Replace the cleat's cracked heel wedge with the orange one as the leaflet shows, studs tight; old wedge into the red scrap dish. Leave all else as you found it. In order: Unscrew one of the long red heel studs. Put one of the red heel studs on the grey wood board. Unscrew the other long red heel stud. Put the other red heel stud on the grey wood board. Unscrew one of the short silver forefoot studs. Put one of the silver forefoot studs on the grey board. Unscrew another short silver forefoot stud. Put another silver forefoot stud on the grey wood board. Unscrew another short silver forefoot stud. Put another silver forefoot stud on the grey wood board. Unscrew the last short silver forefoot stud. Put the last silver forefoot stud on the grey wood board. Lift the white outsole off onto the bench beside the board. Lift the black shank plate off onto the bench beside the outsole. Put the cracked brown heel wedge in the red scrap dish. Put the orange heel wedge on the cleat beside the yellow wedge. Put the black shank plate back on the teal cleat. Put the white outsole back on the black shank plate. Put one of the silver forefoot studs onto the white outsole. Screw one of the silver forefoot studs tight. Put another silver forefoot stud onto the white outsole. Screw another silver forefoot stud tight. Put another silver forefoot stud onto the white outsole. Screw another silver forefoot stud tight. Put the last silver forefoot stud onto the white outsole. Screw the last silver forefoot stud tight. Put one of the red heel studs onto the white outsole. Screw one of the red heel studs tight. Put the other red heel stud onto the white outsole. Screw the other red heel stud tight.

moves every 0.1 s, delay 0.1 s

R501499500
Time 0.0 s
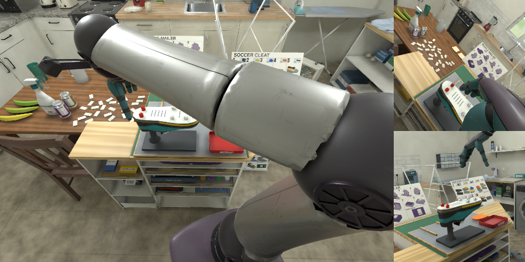C549 R455581353500600500469500595096t515488623i521606624m504606625r487607622l472604602e537528273

B501503498
B505512494
B511525488
R498501500 B516537481
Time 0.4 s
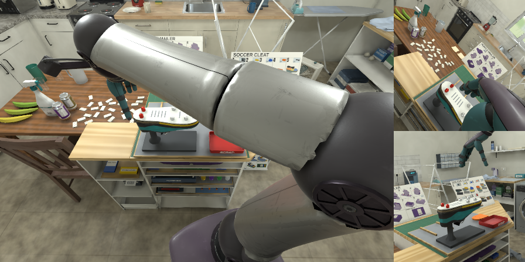C549 R455581353500600500469500595096t515488623i521606624m504606625r487607622l472604602e536529273

B521546476
B524553473
B525556472
R500500500 B525557471
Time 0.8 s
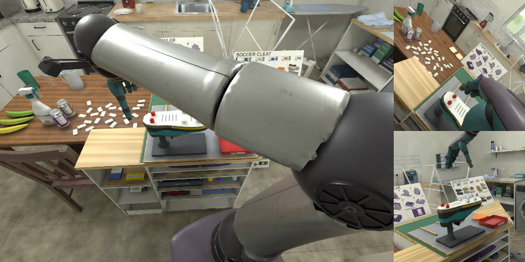C549 R455581353500600500469500595096t515488623i521606624m504606625r487607622l472604602e540528273

B525555472
B523550474
B519542478
B514533483
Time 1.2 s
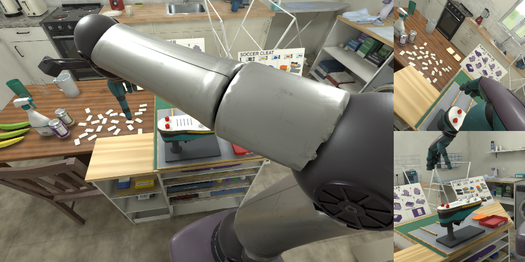C549 R455581353500600500469500595096t515488623i521606624m504606625r487607622l472604602e540528273

B509522489
B504509495
hold
hold
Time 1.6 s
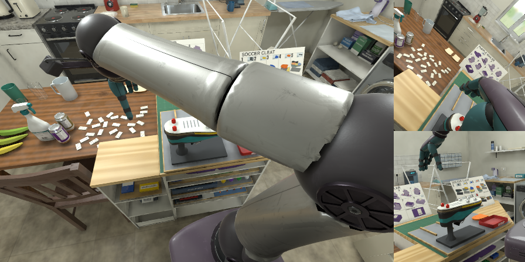C549 R456581353500600500469500595096t515488623i521606624m504606625r487607622l472604602e538528273

hold
hold
hold
hold
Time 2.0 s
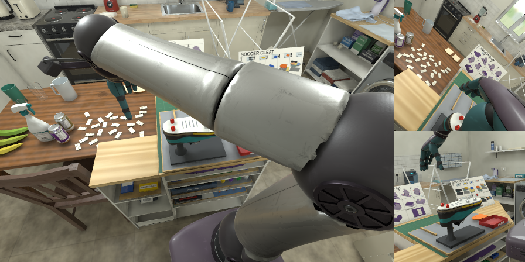C549 R455581353500600500469500595096t515488623i521606624m504606625r487607622l472604602e537528273

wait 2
Rr500499500
Ri501500500m501500500r500482501l500495503
Ri502500500r501452490l503467506
Rm502500500r502437461l507440489
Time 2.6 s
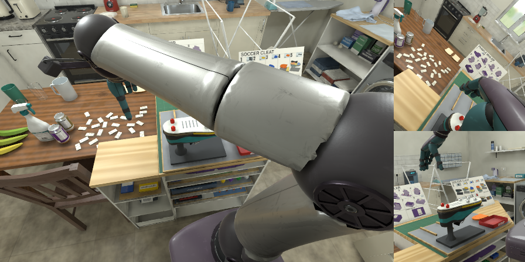C549 R455581353500600500469500595096t515488623i521606624m504606625r487602622l472604603e537528273

Ri502500500r502455449l507442460
Rr501481459l502469454
Rl501494469
Rr501500496l501501491
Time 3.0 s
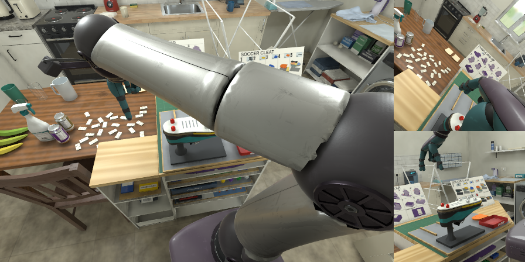C549 R455581353500600500469500595096t515488623i524605624m506606625r489540574l478537572e537528273

R501500500500501500500t500504501i500494501m500495500r501500495l501500496
R503502501500506500500t500512501i500485501m500488500
R506506503500513500500t500511501i500486501m500488500r500500497
R511512506500525500500t500513500i500489500m500488500
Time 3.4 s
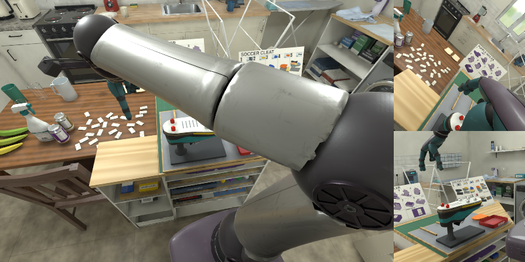C549 R455581353500600500470500596092t515492624i524598626m506601625r490540567l479539560e536528273

R515518509500536500500t500512500i500489500m500488500
R519523512500547500500t500513500i500489500m500488500
R521526514500554500500t500513500i500489500m500488500
R523529515501558500500t500512500i500488500m500488500
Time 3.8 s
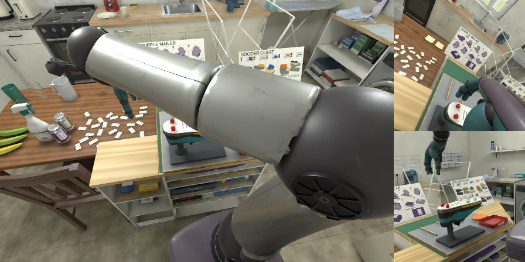C549 R459586356500600499505501600061t515508624i524583626m506585625r490540566l479539560e532528275

R524530515501560500500t500510500i500495500m500488500
R524529515501561499500t500507500i500494500m500495500
R524529515500561499500t500502500m500496500
R524529515500561499500t500499500i500498500m500499500
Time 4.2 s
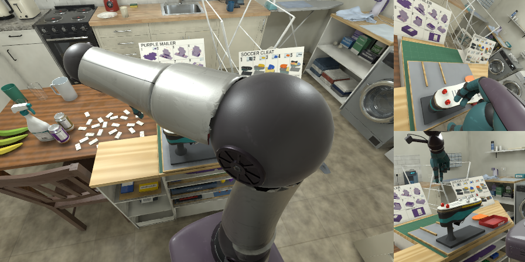C549 R466596360499600500565501576037t515521624i524573626m506572625r490540566l479539560e518530282

R524530515500560500500t500508499i499495499m500494499r500501499l500501499
R524530515500560500500t500502500i500500499m500499500r500501500l500501500
R524529515500560500500
R523527514500556500500i500502500
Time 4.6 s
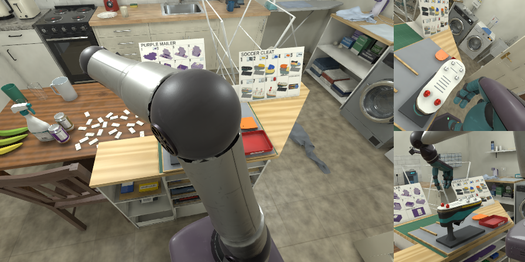C549 R474606365499600500598501517028t515526624i523568625m506568625r490540566l479539559e503535292

R521525512500551500500
R517519509499540500500
R513514507499530500500r500499500
R508508504500518500500
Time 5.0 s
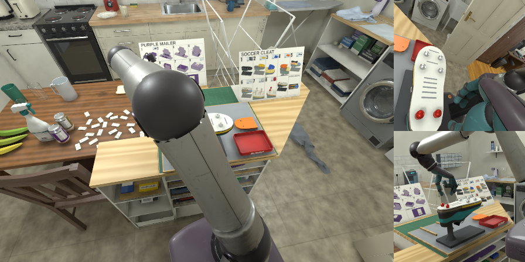C549 R480614370500600500591500460032t515523624i523570625m506570625r490541566l479540560e495542303

R504504502500509500500
hold
hold
hold
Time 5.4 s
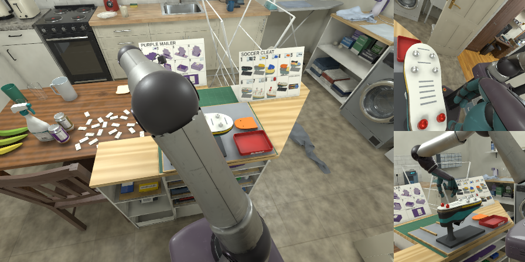C549 R481617371500600500584500446032t515523624i523570625m506570625r490540566l479540560e493544306

hold
R502499499
R503499498
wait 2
R502499499
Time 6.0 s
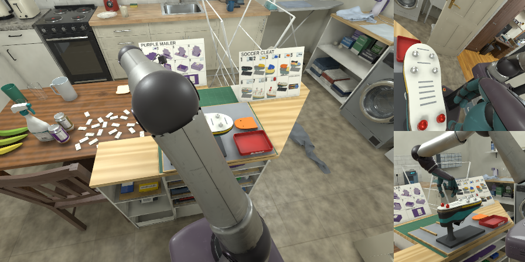C549 R482617371500600500584500446032t515523624i523570625m506570625r490540566l479540560e493544306

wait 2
R502500500t500503499m500498499
R502502500t501514497i500495499m500493498r500501498l500500498
R501505501t500505499i500499500m500498499r500501500l500499500
R501506501t501516496i499493499m500493498r500501498l500500498
R500507502t499493502i500501501m500503501r500500501l500500501
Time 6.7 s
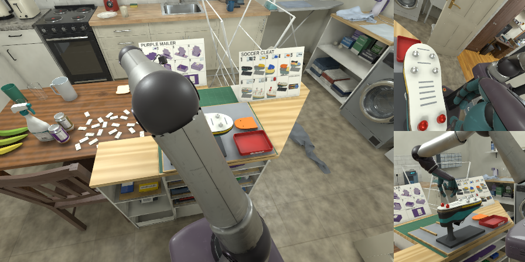C549 R482617371500600500584500446019t516532623i523567624m506565624r490541565l478539559e493544306

R501507502
R501507502i501503501
R501507501
R500507501
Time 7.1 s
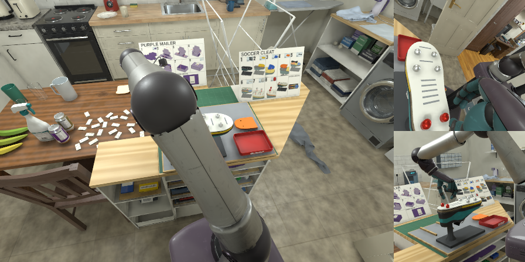C549 R482620372500600500584500446026t515527624i523568625m506568625r490541566l478539560e492545307

R500506500
R501506500
R501507500
R502507499
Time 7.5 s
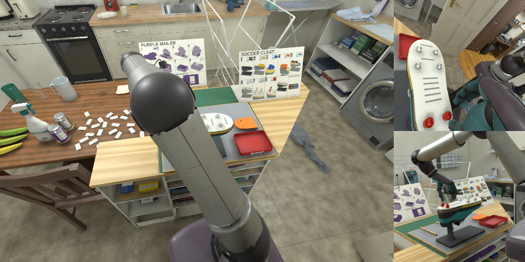C549 R481622372500600500584500446028t515525625i524568625m506568625r490541566l478539560e492545308

R501507499
R501507499
R501507499
R502507499
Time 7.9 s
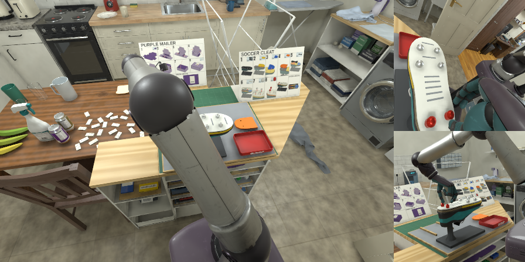C549 R481624372500600500584500446028t515525625i524568625m506568625r490541566l478539560e491546309

R502507499
R502507499
R501507500
R501506500
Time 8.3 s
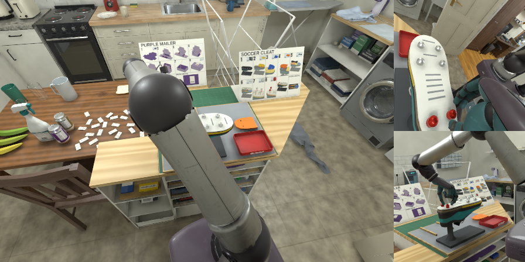C549 R481627372500600500584500446028t515525625i524568625m506568625r490541566l478539560e491546309

R501506500
R502506499
R502507499
R502507499
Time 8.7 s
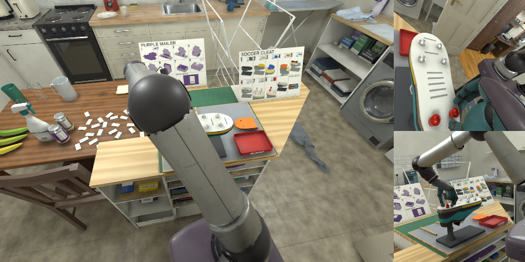C549 R481629372500600500584500446028t515525625i524568625m506568625r490541566l478539560e490547310

R501507499
R501499499
Rt501500500
hold
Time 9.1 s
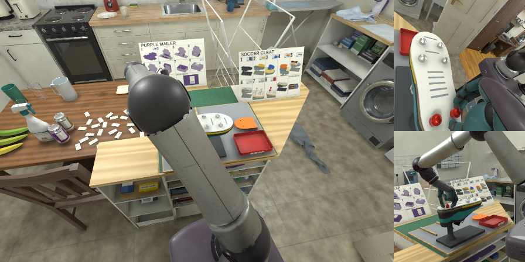C549 R481630373500600501584501446028t515525624i524568625m506568625r490541566l478539560e490547310

hold
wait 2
Rt500505500i500495500m500496500
hold
R501499499t500505500i500495500m500496500
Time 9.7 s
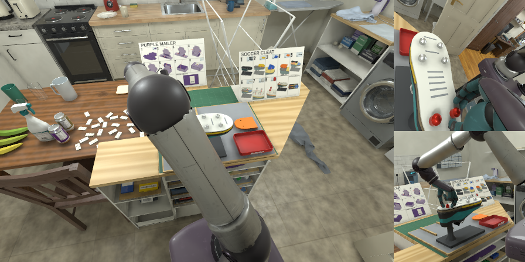C549 R481630372500600500584500446026t515526624i524567626m506568625r490541566l478539560e490547310

Rt500504500i500494500m500496500
Rt500504500i500495500m500496500
Rt500499500i500494500m500496501
R502499499500499500500t500499500m500496501
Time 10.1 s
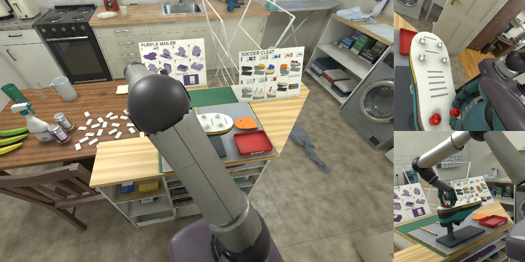C549 R481630372500600500584500446015t515531625i524560626m506562625r490541566l478539560e490547310

R502499499500498500500i500499499m500495500
R501499499500493500500m500494499
R501500499500487500500m500494499
R501499499500479500500t500503499i499499500m500499499
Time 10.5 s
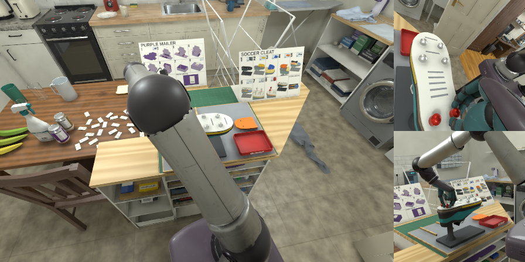C549 R481630372500600500585500448013t515530625i524559625m506557626r490541566l478539560e490547309

R501499499500471500500t500508498i499496499m500498498r500500499l501500499
R501499499500462500500t500512497i499494499m500497498r500500497l501500497
R502499499500454500500t500512497i499493498m500495498
R502499499500445500500r500500497
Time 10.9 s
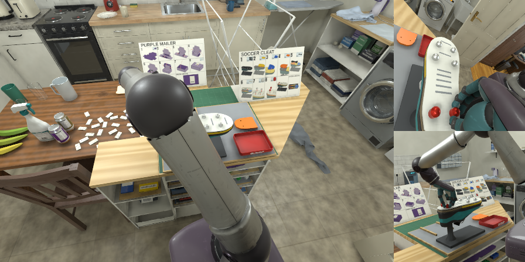C549 R481630372500600500597500474011t516532624i524559626m506555625r490541565l479539559e492544305

R502499499500438500500r500500497l501500498
R502499500501434500500l501500498
R501499499501432500500t500512496i498492497r500500497l500500498
R501499499501432500500t500514496i498491497m500496498r500500497l500500498
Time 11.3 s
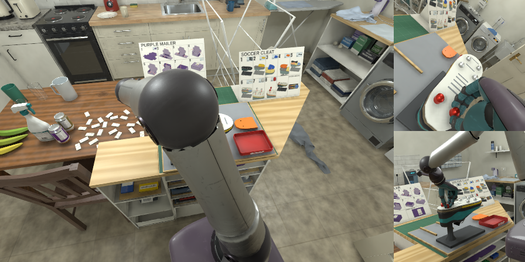C549 R482630372500600499592500538009t516532624i524559626m506554625r491540561l479539556e501536295

R500499499500432500500t501515495m500495497l500500498
R500499499500434500500r499501497l500501498
R500499498500437501500i498490496l500501498
R500499498501445501500
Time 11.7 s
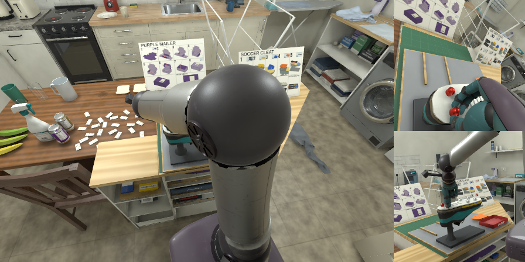C549 R482630373500600499540501592009t516533624i524559626m506555625r490540558l479540553e516530286

R500499498501456501500
R500499498501464501500t500513496m499493497r500501499l500501499e518498497
R500499498500469501500
R500499498500470501500
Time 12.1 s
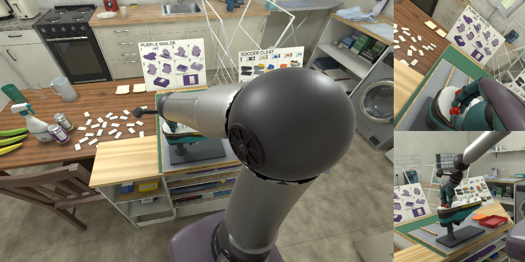C549 R481630372500600500486500599009t516534624i524560626m506556625r490541557l478541552e525529282

R500499498500471501500e512500506
R500499498500471501500
R500499498500471501500
R500499498499471501500e513502515
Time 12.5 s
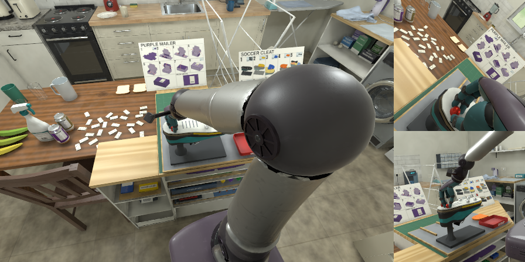C549 R482630372501600500454500589008t515535624i524560626m505556625r490542556l478542551e529529283

R500499498499468501500t501511497i497487496r500501499
R500499498499460501500
R499499498499453501500
R499499497499445502500i498488496
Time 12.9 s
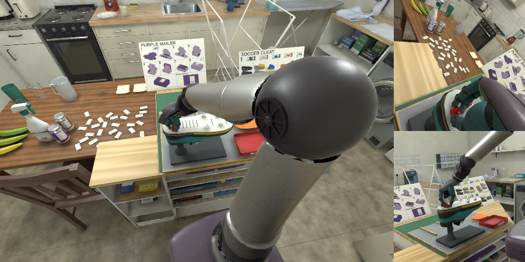C549 R482630373502600501426501567009t515535624i524560626m505556625r490542556l478542551e533529288

R500499497498438502500
R500499497498434502500
R500499497498432501500
R501499496498431501500
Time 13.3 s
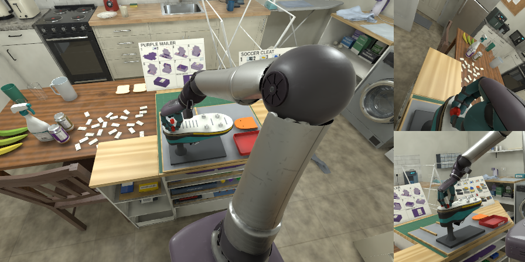C549 R481630373501600502400501508009t515534624i524559626m505556625r490543555l478542551e539533303

R501499496498431501500
R502499497498431500500
R502499497498431500500t503514495m501495498
R503499497498431499500
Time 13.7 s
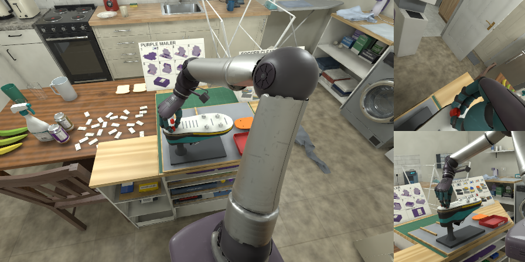C549 R481630372500600502423501436009t514532625i524558625m505555625r490543555l478542551e541543322

R503499498498433499500
R503498498498449499500
R503498499498470499500
hold
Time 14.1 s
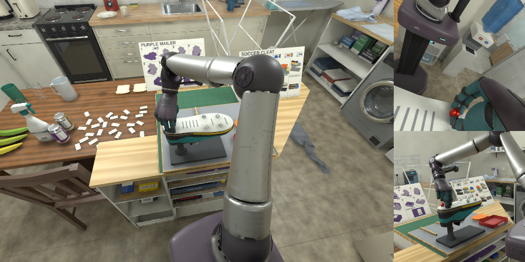C549 R481630372499600501485501401009t515532624i524557625m506555625r490543555l478542551e536552334

R503499499499496499500
hold
hold
R503498499t502509498i499494498m500497499
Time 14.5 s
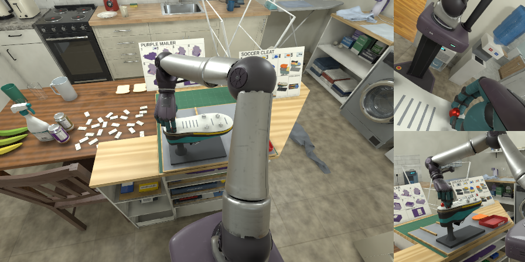C549 R481630372499600501497501400009t515532624i524557625m506555625r490543555l478542551e534553336

R503498500499502500500t500502500i500499500m500499500
R503498500499506500500t500498500i500502500m500502500
R503498500499514500500t500496500i500504500m500504500
R503498499500532499500t500495500i500507500m500509500r500499502l500499501
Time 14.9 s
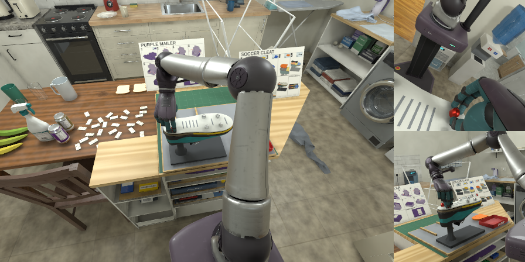C549 R481630372499600500494500400013t515530625i524559626m506556625r490543555l478542551e534553336

R503499499500550499500i499506500m500510500r500497503l501498503
R502499499500563500500t500501500m500507500r500498506l501498505
R501499499499569501500i500501500m500502500r500499504l500499503
R501498499499571501500r500500503l500500502
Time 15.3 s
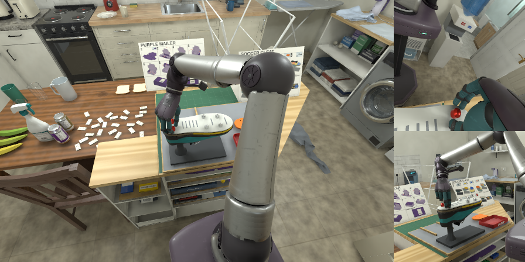C549 R481630372501600501445501417024t515527625i523565626m506566625r490540560l479539555e539548330

R501498500499572501500r500501504l500500502
R501499500500572501500
R501499500500572501500
R501499499500572501500r500500502l500500502
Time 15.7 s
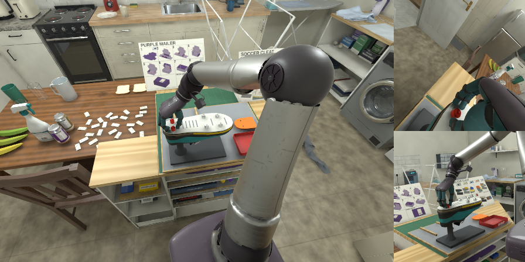C549 R481630372501600500402501481022t515529625i524565626m506565625r490541564l478539557e542538314

R502499500500570501500
R502499499501562501500r500499501
R502499500501553501500l501500501
R501499499501546500500
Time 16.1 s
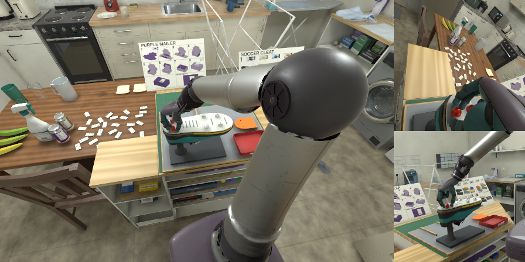C549 R481630373501600499415501553022t515529625i524565626m506565625r490540566l478539559e536531295

R500498499501541500500
R500498499501536500500
R500498500501532501500e486498484
R501499500501531501500
